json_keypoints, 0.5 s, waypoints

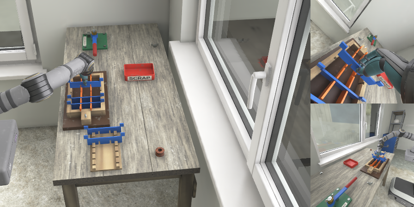R 449 427 101, 0 8 -100, 0 100 8, 0, tips 13 32 105, 20 45 105, 6 45 106. Base. Camera 536 -1157 1151, 12 79 -60, 99 -14 1
{"arm": {"points": [449.2, 417.7, 220.3, 448.8, 417.1, 99.9, 448.9, 437.2, 101.5], "thumb": [12.6, 32.4, 104.5], "index": [19.7, 45.5, 105.3], "middle": [6.1, 44.9, 105.8]}, "base": [0.0, 0.0, 0.000]}

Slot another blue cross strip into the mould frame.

{"arm": {"points": [447.7, 422.1, 209.8, 447.7, 422.2, 89.4, 447.8, 442.1, 91.1], "thumb": [14.6, 46.7, 98.7], "index": [19.1, 40.0, 102.8], "middle": [4.9, 36.9, 101.7]}, "base": [0.1, 0.0, 0.000]}
